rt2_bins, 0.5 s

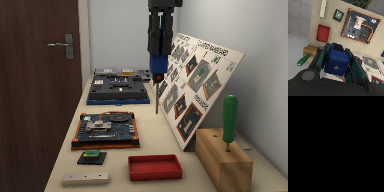R 739 49 286, -3 1 -100, -30 95 2, 42. Base. Camera 874 -703 365, -22 94 -26, 97 22 0

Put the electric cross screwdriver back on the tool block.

0 219 115 128 129 128 126 173 128 128 128
